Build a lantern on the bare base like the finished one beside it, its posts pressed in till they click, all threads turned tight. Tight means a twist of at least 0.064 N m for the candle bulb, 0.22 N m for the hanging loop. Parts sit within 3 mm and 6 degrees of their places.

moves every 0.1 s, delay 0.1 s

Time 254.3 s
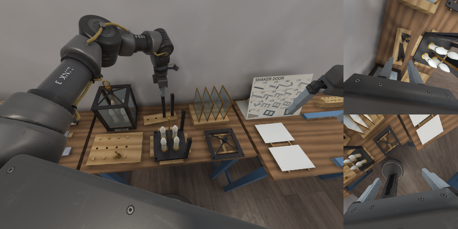C552 R597571306500600500597500475110e628491252 L486631394500600500521500402038e449541349 E514552

L500514499
L500529499
L499536500
L500534501
L500535500
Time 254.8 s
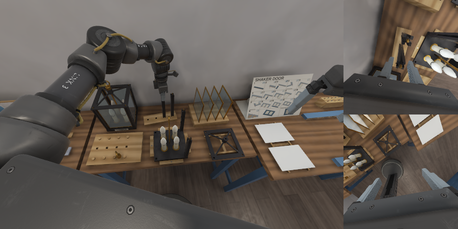C552 R597571306500600500597500475110e628491252 L486644394500600500521500402038e450550349 E514552

L500532499
L500522499
L500511500
L500504500
hold
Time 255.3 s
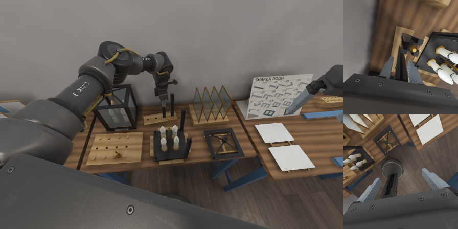C552 R597571306500600500597500475110e628491252 L486654394500600500521500402038e452558348 E514552

hold
L500499500500500500472
hold
hold
L500500500
hold
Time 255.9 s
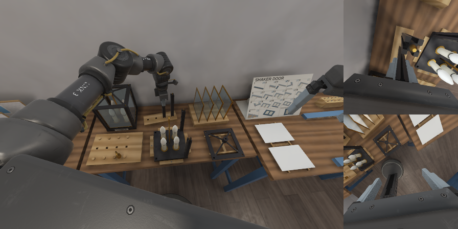C552 R597571306500600500597500475110e628491252 L486654394500600500521500402020e452558348 E514552

hold
L500486500
L499473497
L493466484500502500500
L486469468500503500500
L481476456500505500500
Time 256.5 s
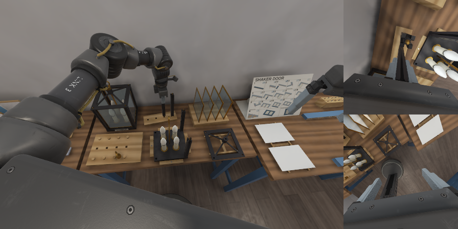C552 R597571306500600500597500475110e628491252 L484644390500600501520501402020e441547349 E514552

L478487450499505500500
L478496450499505500500
L481502455499504500500
L486510464499504500500
L490518473
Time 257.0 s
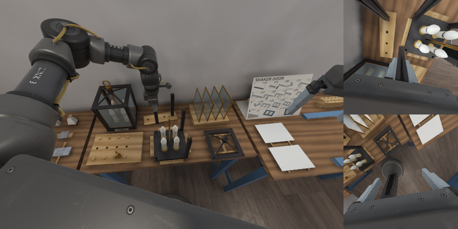C552 R597571306500600500597500475110e629491252 L474640366500600501511501401020e422544348 E514552

L495522485499501500500
L498522495
L500515500
L500508500
hold
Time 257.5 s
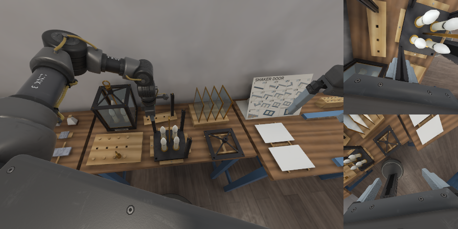C552 R597571306500600500597500475110e628491252 L472650361500600500510500400020e421550348 E514552

hold
hold
hold
hold
L500501500
L500503499
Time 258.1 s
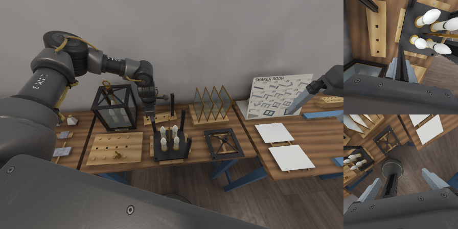C552 R597571306500600500597500475110e628491252 L472650361500600500510500400020e421550348 E514552

L500505499
L500505500
L500503500
L500501500
hold
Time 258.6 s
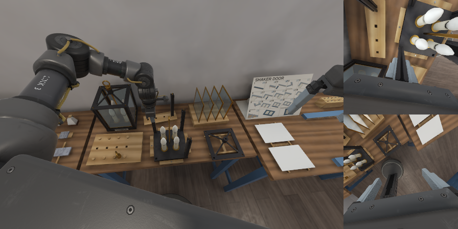C552 R597571306500600500597500475110e628491252 L472652361500600500510500400020e421552349 E514552

hold
L500503500
L500506500
L500509500
L500510500
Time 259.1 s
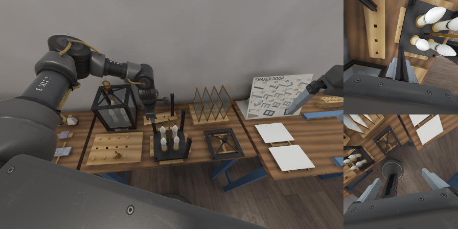C552 R597571306500600500597500475110e628491252 L472654361500600500510500400020e421553349 E514552

L500513499
L499517500
L499517500
hold
hold
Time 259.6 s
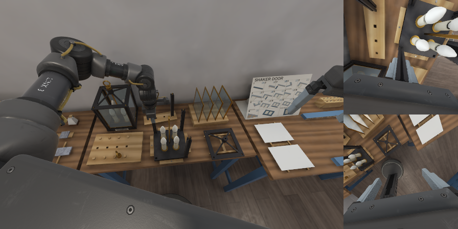C552 R597571306500600500597500475110e628491254 L472655362500600500510500400020e422554350 E514552

L499507500
L499498500
L499497500
hold
hold
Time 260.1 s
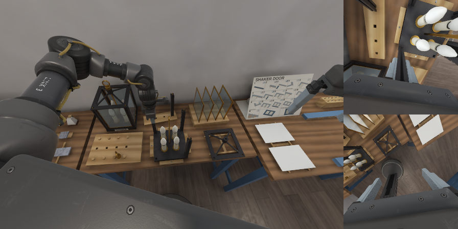C552 R597571306500600500597500475110e628490251 L472654360501600500510500400020e421553348 E514552

L500496500
hold
L500497500500501501518
hold
hold
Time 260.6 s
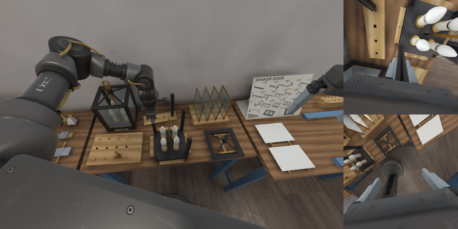C552 R597571306500600500597500475110e628491252 L472654361500600500510500400034e421553348 E514552

hold
L499492500
L499478500
L500461500
L500446499
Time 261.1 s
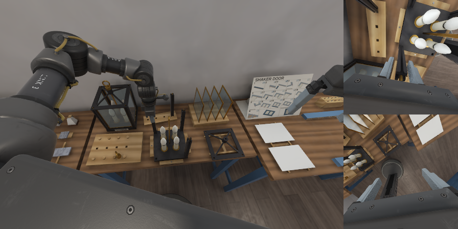C552 R597571306500600500597500475110e628491252 L472648361500600500509500400038e420550348 E514552

L508443509500499498500
L521453526500497496500
L534468541500496494500e526484502
L542480551501495492500e535493504
L544489555502495491500e539501504
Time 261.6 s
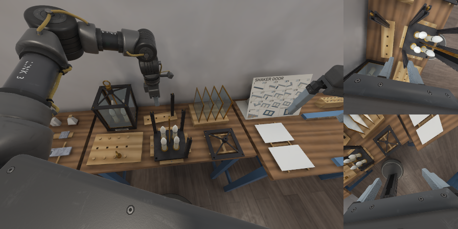C552 R597571306500600500597500475110e628491252 L484624376508600501514500401038e427535348 E514552

L543495553502495491500e542507503
L537502546502496492500
L529511535502497494500
L518519523502498497500
L508523511
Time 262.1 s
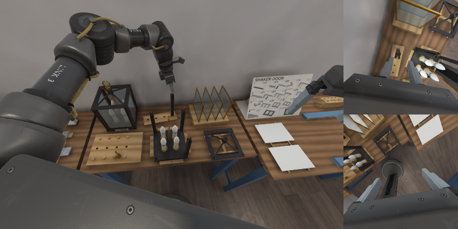C552 R597571306500600500597500475110e628491252 L501626397520598504521500402038e448542349 E514552

L501521504
L499511500
hold
hold
hold
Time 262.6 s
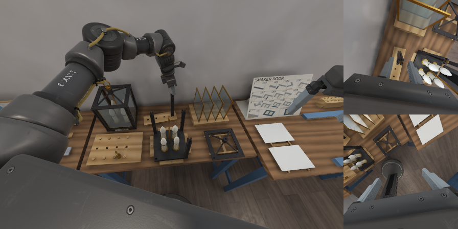C552 R597571306500600500597500475110e628491252 L502631398520598505521500402038e449545349 E514552

L500514500
L499528500
L499536499
L499535500500500499500
L499535500
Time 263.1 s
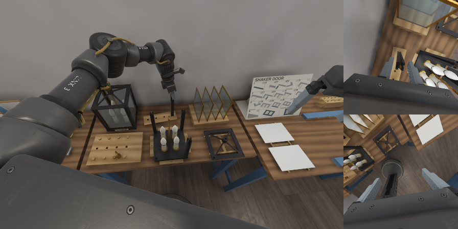C552 R597571306500600500597500475110e628491252 L502644397520598504521500402038e450554349 E514552

L499532499
L501523499
L501511500
hold
L499501500
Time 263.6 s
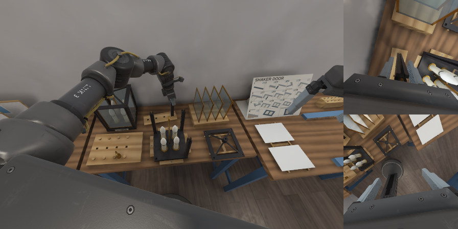C552 R597571306500600500597500475110e628491252 L502654397521598504521500402038e453561348 E514552

L499500500500500500472
hold
hold
hold
hold
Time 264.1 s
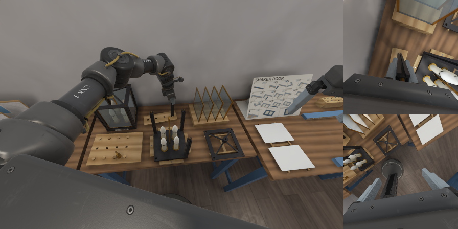C552 R597571306500600500597500475110e628491252 L502654398521598504521500402020e453561348 E514552

hold
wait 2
L500487500
L497473498
L485468491
L470472481500503500500
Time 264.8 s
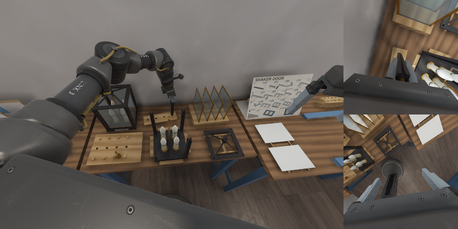C552 R597571306500600500597500475110e628491252 L499646396520598505521500402020e446555349 E514552

L456477473500511500500
L449482467499519500500
L447485463499525500500
L449486461499530500500
L454488456499534500500
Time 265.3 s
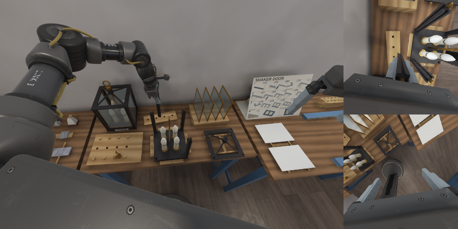C552 R597571306500600500597500475110e629491252 L475637380521598498487501401020e416543347 E514552

L460490452499535500500
L471494447499535500500
L482498443499536501500
L496502442499536501500e496491497
L508506441499536500500e511495503
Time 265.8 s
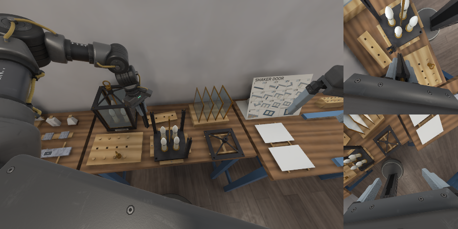C552 R597571306500600500597500475110e629491252 L462634353515598486430501428020e401537342 E514552

L520508442499536500500
L526511442499535500500
L527511445500530500500
L525511450500525500500
L518513460499519500500
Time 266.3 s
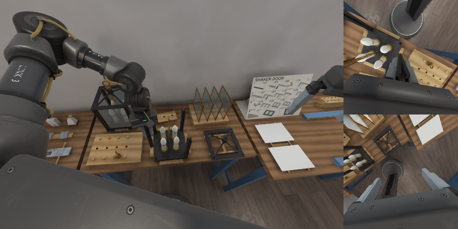C552 R597571306500600500597500475110e628491252 L473640324505598481403500477020e418540347 E514552

L511517471499514500500
L504520485500508500500
L500521496
L499515500
L499507500
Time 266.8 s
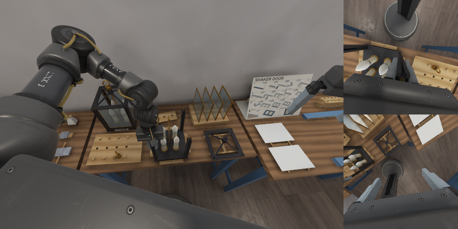C552 R597571306500600500597500475110e628491252 L476649316502598479400500491020e427548349 E514552

L500502500
hold
hold
hold
hold
L500500500e502498500
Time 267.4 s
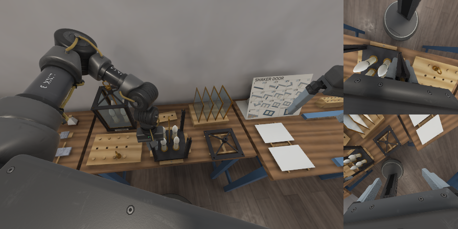C552 R597571306500600500597500475110e628491252 L476650316502598480400500491020e427549349 E514552

L500502500499500500500e501500500
L500504500e500503500
L500506499e501505500
L500504499
hold
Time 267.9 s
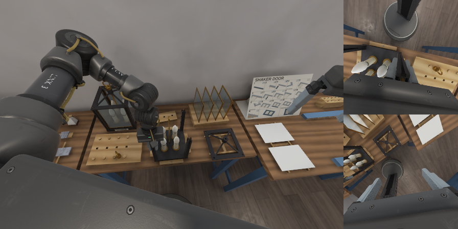C552 R597571306500600500597500475110e628491252 L476652316502598479400500491020e427551350 E514552

L500500500
hold
hold
L500503500
L500506500
L500509500
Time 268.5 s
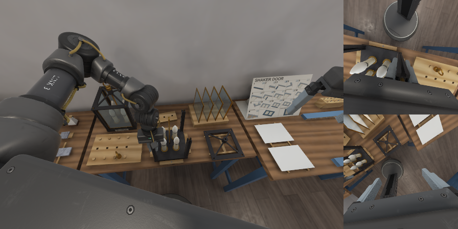C552 R597572306500600500597500475110e628491252 L476654316502598479400500490020e428552350 E514552

L500510500
L500513500
L500517500
L500517500500500500500
L500515501
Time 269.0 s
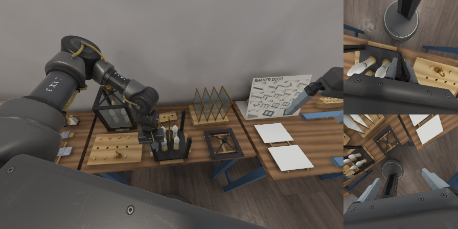C552 R597572306500600500597500475110e629491254 L476656317502598479400500490020e428554351 E514552

hold
hold
L500506501
L500499501
L500497501
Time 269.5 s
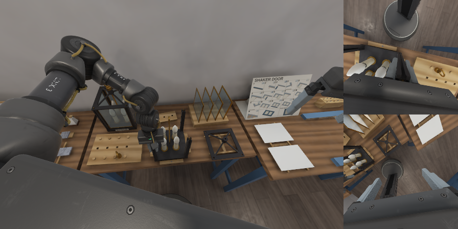C552 R597572306500600500597500475110e629491253 L476656316502598479400500490020e427553350 E514552

hold
hold
hold
hold
L501497501500500500518
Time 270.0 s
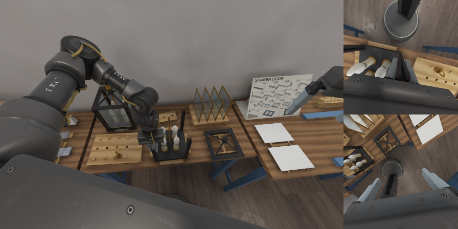C552 R597571306500600500597500475110e628491252 L476656316502598479400500490020e428554350 E514552

hold
hold
hold
hold
hold
L499493499
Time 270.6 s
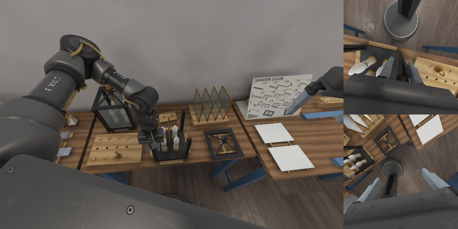C552 R597572306500600500597500475110e628491252 L476655316502598479400500490038e427553350 E514552

L500478499
L500460500e495464498
L500445500e492451495
L492441507501493501500e478450490
L480448521502482501500e458457484
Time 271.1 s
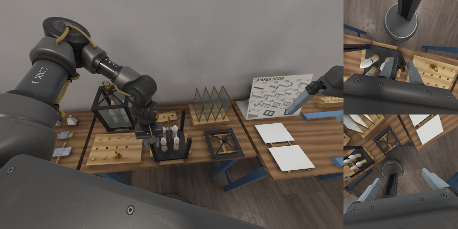C552 R597571306500600500597500475110e628491252 L476636316502598480401500490038e423534347 E514552

L468457534503470501500e443466478
L460465542504462502500e440475474
L459472543504459503500e447483474
L460475542504458504500e457488476
L462476541504457505500e466490478
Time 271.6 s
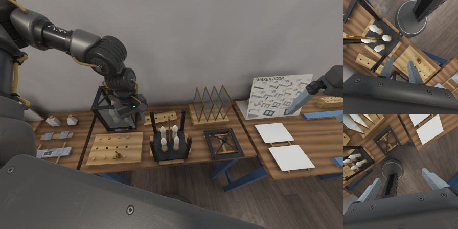C552 R597571306500600500597500475110e629491252 L459616335509599490424500435038e395522335 E514552

L462477541504457506500e474491481
L462477541503459506500e481491484
L461478540502462506500e487491488
L463480536501468505500e493493492
L468483531501476504500e497494495
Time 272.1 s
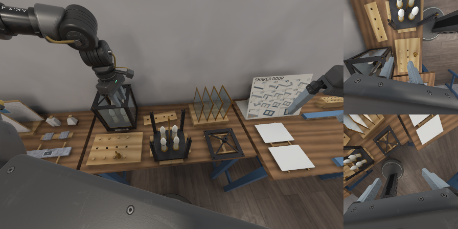C552 R597571306500600500597500475110e628491252 L438604356504600499487500401038e385518327 E514552

L477488523501484503500e500495497
L485491517501490502500
L492494509500495501500
L496497504
L498500501500500501500
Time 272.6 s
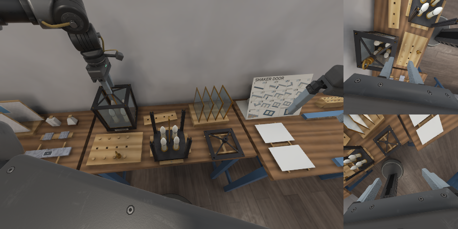C552 R597571306500600500597500475110e628491252 L429599365501600500510500400038e384516326 E514552

hold
hold
L501500500 B500500501
B500500509
B500500525
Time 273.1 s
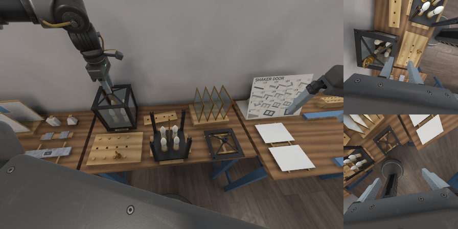C552 R597571306500600500597500475110e628491252 L429599366500600500510500400038e385516326 E514552

L498500499 B500500543
R496499501 B500500556
R495499502 L495501500 B500500564
B500500566
B500500564
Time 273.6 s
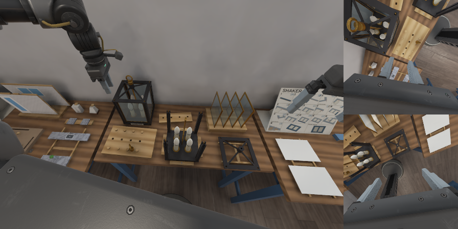C552 R596571306500600500597500475110e629491252 L429599365500600500510500400038e385516325 E514552

B500500555
B500500541
L503499499 B500500524
R502500499
R503500499 L503500501
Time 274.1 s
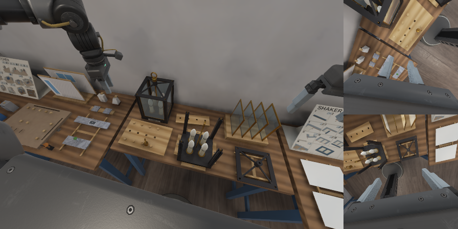C552 R597571306500600500597500475110e629490252 L429599365500600500510500400038e385516326 E514552

hold
hold
R499500499
hold
hold
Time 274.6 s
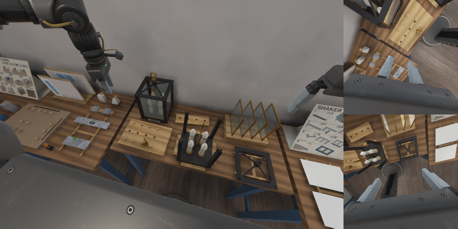C552 R597571306500600500597500475110e628491252 L429599366500600500510500400038e385516326 E514552

hold
hold
hold
R503501500
R509503499501502500500
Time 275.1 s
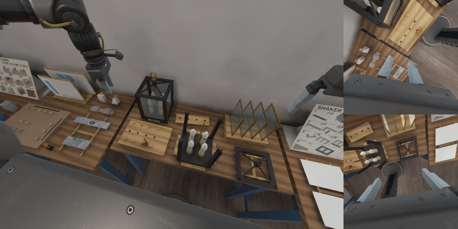C552 R597571306500600500597500475110e628491252 L429599366500600500510500400038e385516326 E514552

R519506498502505499500
R532511496504507499500e514508482
R544517492505509499500e519512475
R552524487505511499500e523518470
R557531481505513498500e526524467
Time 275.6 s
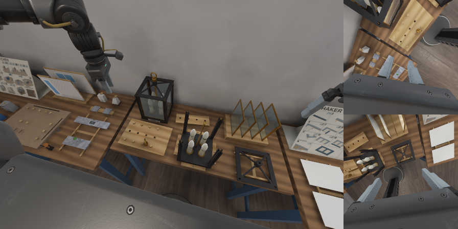C552 R615578302502600506592501462110e637497242 L429599366500600500510500400038e385516326 E514552

R560538475504514498500e528531463
R557546469503514498500e527536461
R552556462502514498500e526543460
R543564456501513499500e524550460
R532569454499511500500e520553463
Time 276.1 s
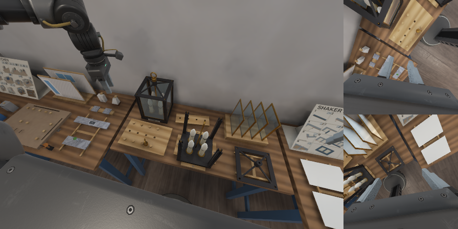C552 R642604285506599510580501440110e651517221 L429599366500600500510500400038e385516326 E514552

R519573453498509500500e515555468
R506574455497507501500e511556473
R493571458496505501500e508557476
R484565463496503502500e504553481
R477559469497501502500e501550487
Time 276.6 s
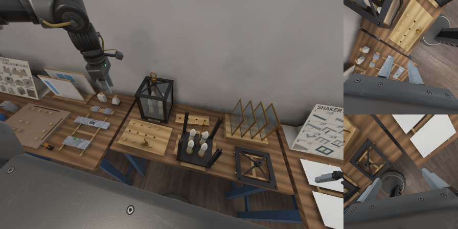C552 R644642263504600504573500432110e656547207 L429599366500600500510500400038e385516326 E514552

R476550474497500502500e498544489
R476541479497499502500e497539493
R479529485498498502500e497527495
R484519491e497519497
R491511495499499501500e498511501
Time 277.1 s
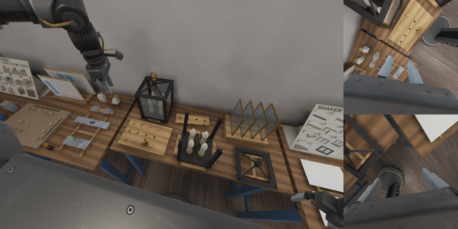C552 R633661253500600501574500433110e655564204 L429599366500600500510500400038e385516326 E514552

Re499506501
hold
hold
hold
R502495515500499499460e499516506
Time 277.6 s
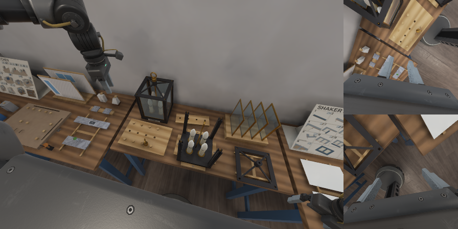C552 R632662253500600500575500433110e654565204 L429599366500600500510500400038e385516326 E514552

R503490530501498499460e497529514
R504488537501497499460e497531521
R504489535501496499460e499518526
R504489535501496499460e503501531
R503488535501496499460e504493533
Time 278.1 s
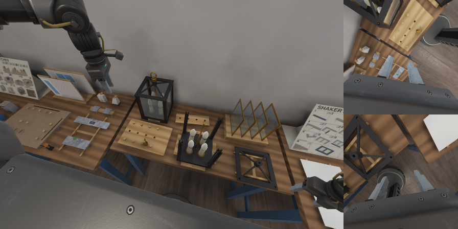C552 R634657268501600502578500437063e654576211 L429599366500600500510500400038e385516326 E514552

R504487537502495498472e503491533
R504486540502494498500e502489535
R505486542502494498500e501488535
R506483551503492498500e499488539
R507480560504490498500e496487545
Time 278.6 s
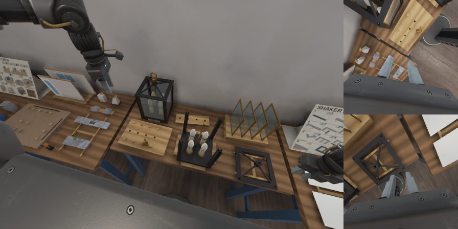C552 R637649292504600505585500447028e655570234 L429599366500600500510500400038e385516326 E514552

R507478565504490498500e493484549
R507478566504489498500e491477548
R507478565504489498500e488472548
R507478565505489498500e485468549
R506479564504490498500e480469548
